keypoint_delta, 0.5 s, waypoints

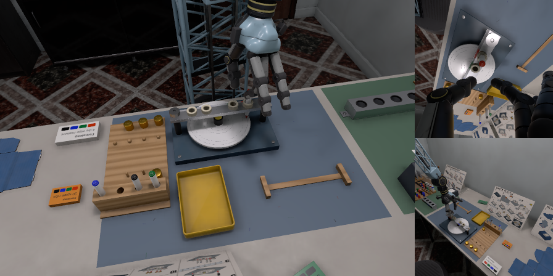R 65 447 542, -18 97 -17, 56 -4 -83, 30, tips 0 -28 176, 30 122 160, 0 26 178, -30 119 161. Base. Camera 620, -4 77 64, 100 6 0

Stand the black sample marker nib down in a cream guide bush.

R351498373497501505502501498t500499500i500502498m500500500r500505496 B500500500
